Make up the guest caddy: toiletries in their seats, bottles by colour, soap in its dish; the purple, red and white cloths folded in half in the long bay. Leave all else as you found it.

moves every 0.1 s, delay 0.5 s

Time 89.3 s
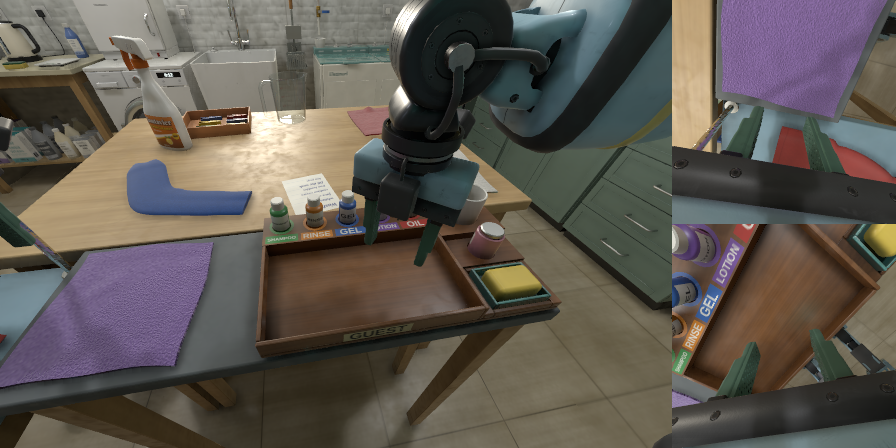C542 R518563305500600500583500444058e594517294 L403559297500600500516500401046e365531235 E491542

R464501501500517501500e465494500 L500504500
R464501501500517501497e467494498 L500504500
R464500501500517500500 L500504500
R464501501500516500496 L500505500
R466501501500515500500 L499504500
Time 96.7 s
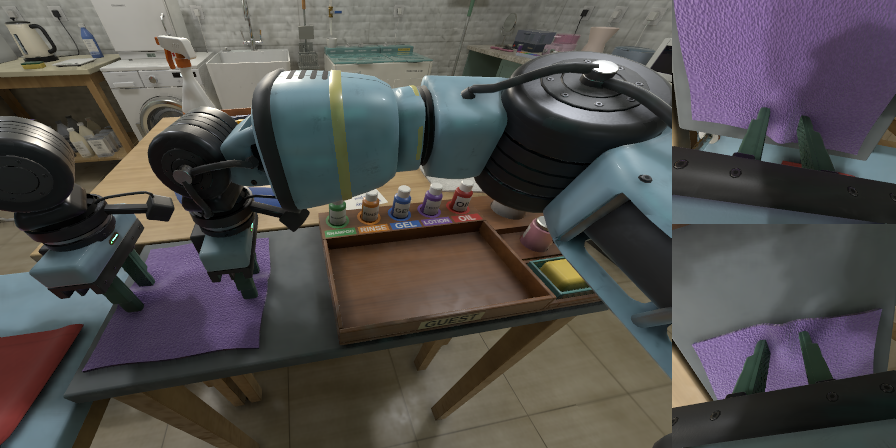C542 R468585307500600500516500401034e544523299 L428584301500600500516500401032e372539249 E491542

hold
L500503500499500500497
hold
R501504500
R500500501 L500500500500500500500
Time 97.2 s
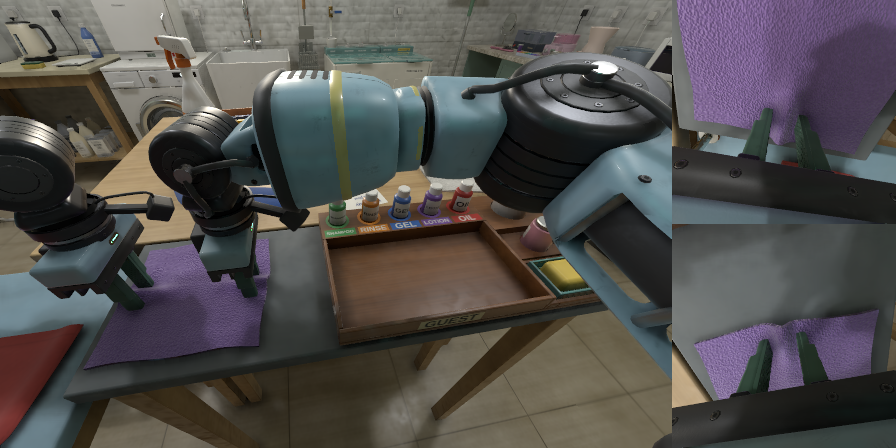C542 R468585307500600500516500401024e544523299 L428584301500600500516500401023e372539249 E491542

hold
R500501500500500500497
R500501500500500500496
hold
R500501500500500500503
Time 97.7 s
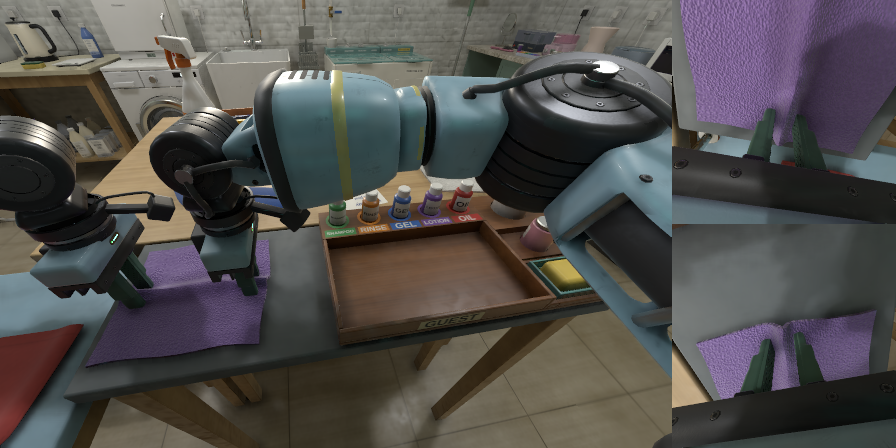C542 R468585307500600500516500401024e544523299 L428584301500600500516500401021e372539249 E491542

R500501500500500500494 L500501501500500500492
R500502500 L500502501
R500503500 L500503500
R500503500500500500497
hold
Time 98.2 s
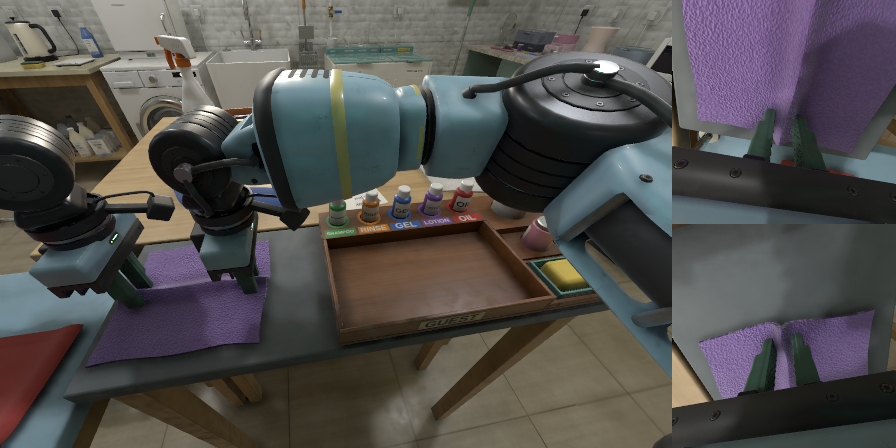C542 R468584307500600500516500401019e544523299 L428584301500600500516500401021e372539249 E491542

L500503500
R500503500500500500497 L500503500500500500495
hold
hold
L500504500
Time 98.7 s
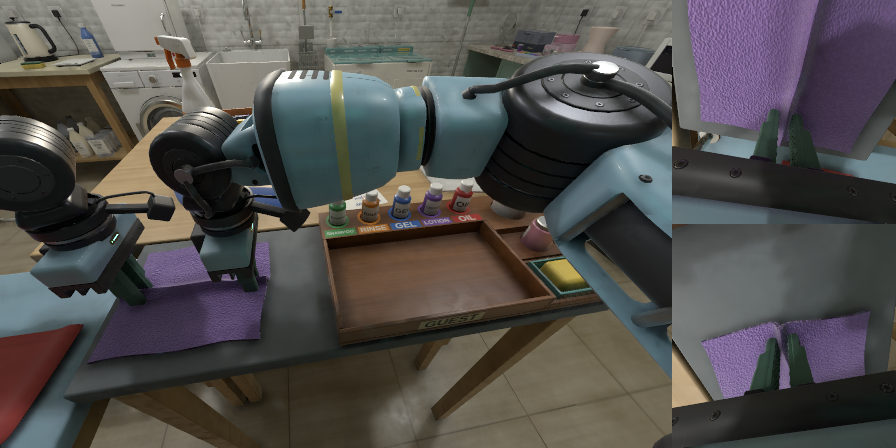C542 R468585307500600500516500401011e544523299 L428584301499600500516500401013e372539249 E491542

hold
L500503500
R500504500
hold
R500503500
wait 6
L500504500
hold
hold
R500504500 L500503500
hold
hold
R500503500
hold
L500504500
hold
L500503500
hold
hold
R500504500
hold
R500503500 L500504500
hold
hold
hold
L500503500
hold
R500504500
hold
R500503500 L500504500
hold
hold
hold
L500503500
hold
R500504500
hold
R500503500 L500504500
hold
hold
hold
L500503500
hold
R500504500
hold
R500503500 L500504500
hold
hold
hold
R500500500 L500500500
R500497500 L500497500
R500491501 L500491500499500500495
R500484501 L500484500
R500480500500500500495 L500480500
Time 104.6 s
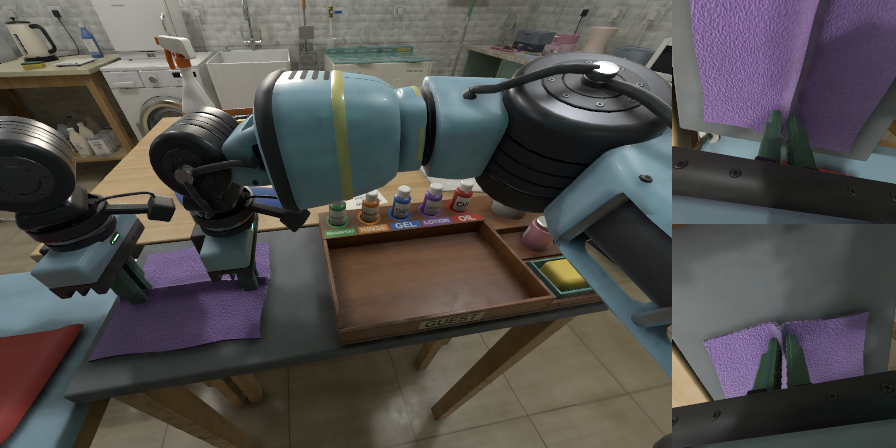C542 R468585307499600500516501401008e544523299 L428584301499600501516501401007e372540249 E491542

R500479499 L500480500
R499480500 L499479501
R499479500 L500479501
R500479500 L500480500
R501480500 L500480500500500499500
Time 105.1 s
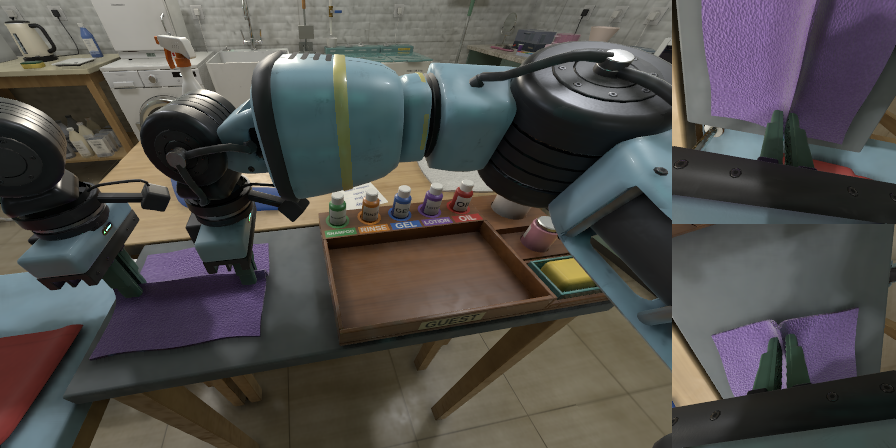C542 R468580307500600500516500401007e545521298 L428579301499600500516500401004e372538249 E491542

R500480500 L500480500e502487499
R500480500 L500479501e503482499
R500480500 L500479501e504480499
R500479500 L500479500
R500481500 L500481500
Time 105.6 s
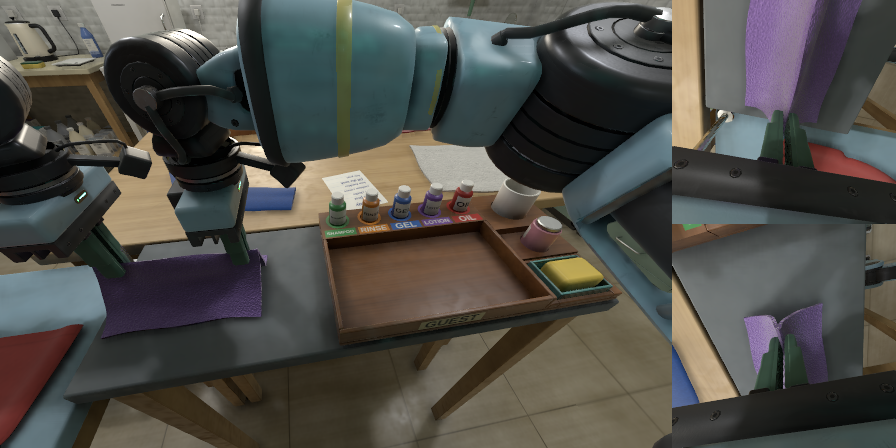C542 R468568307500600500516500401005e544516296 L428568301500600500516500401004e374534250 E491542

R500483500 L500483500
R500487500 L500487500
R500492500 L499491500
R500496500
hold
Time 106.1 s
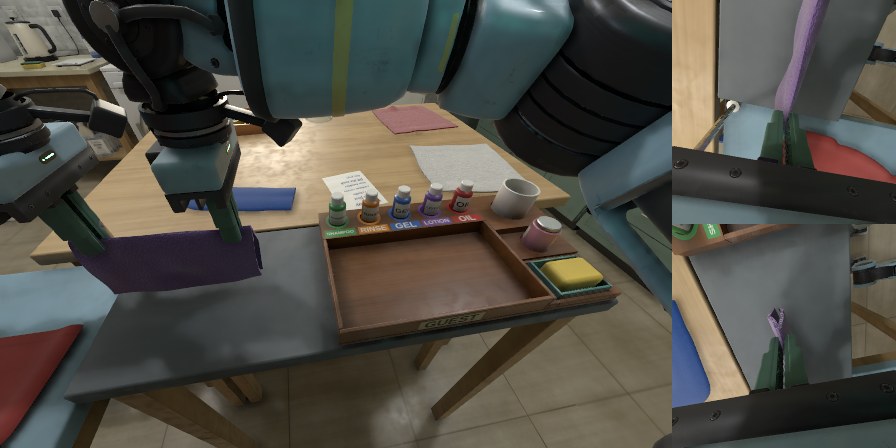C542 R468557307500600500516500401005e544511294 L428557301500600500516499401004e375526250 E491542

hold
hold
hold
L500500500
hold
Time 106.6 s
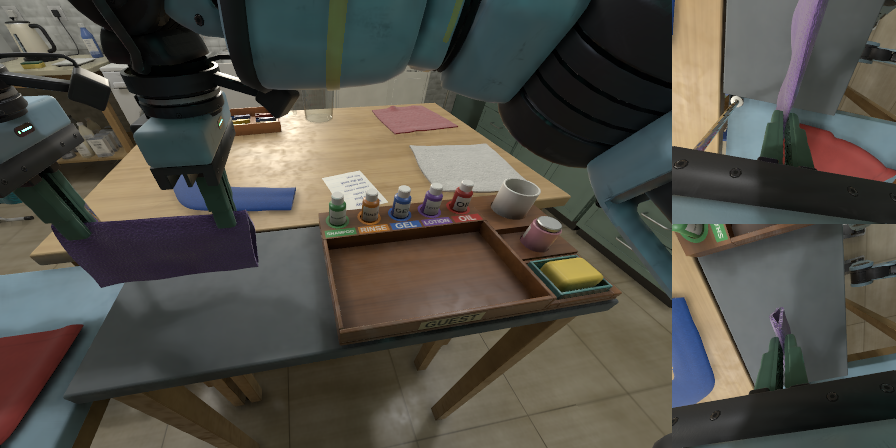C542 R468552307500600500516500401005e543509293 L428551301500600500516499401004e376523250 E491542

hold
hold
hold
hold
hold
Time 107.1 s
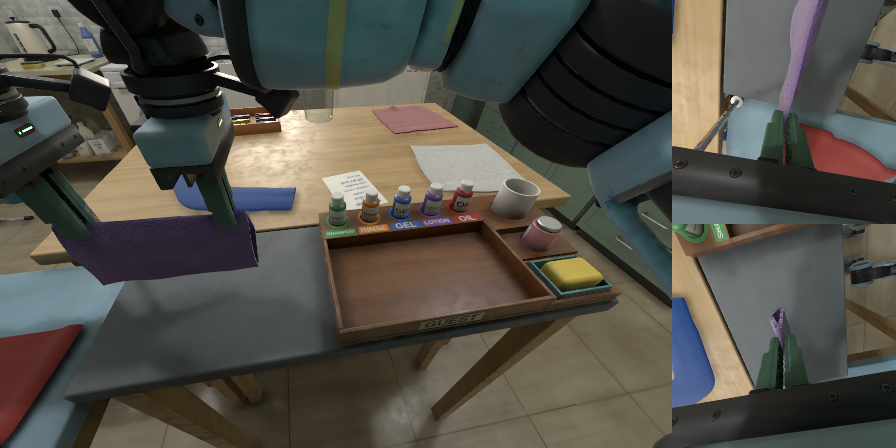C542 R468552307500600500516500401005e543509293 L428552301500600500516499401004e376523250 E491542

hold
hold
B499498500
B498493500
B497487500
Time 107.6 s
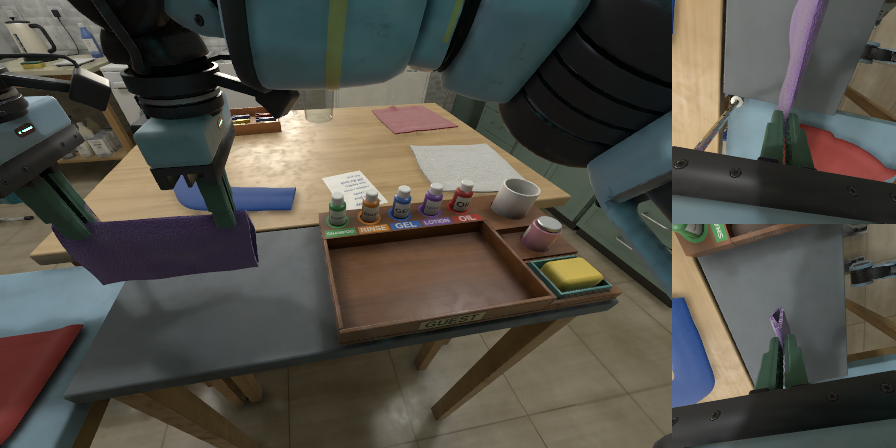C542 R468552307500600500516500401005e543509293 L428552301500600500516499401004e376523250 E491542

B496482501
B495477501
B494473501
B493469501
B493467501
B493465501
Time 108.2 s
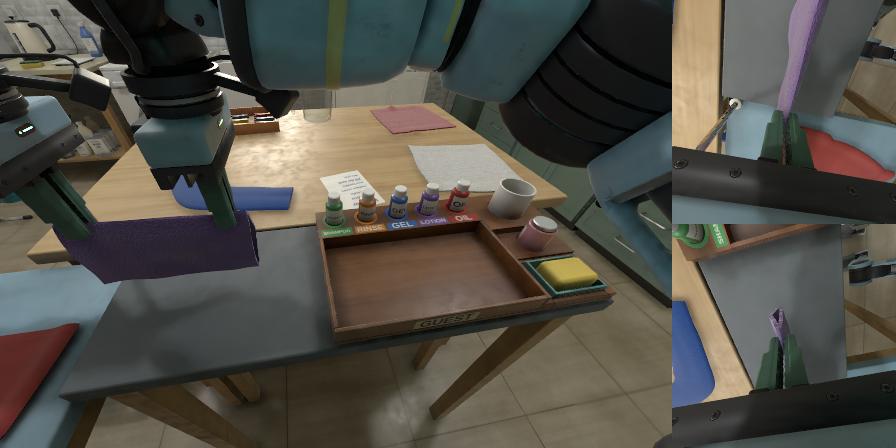C542 R469552307500600500516500401005e543509293 L428552301501600500516499401004e377523250 E491542

B492464501
B492464501
B492465501
B492467501
R499500501 B493470501
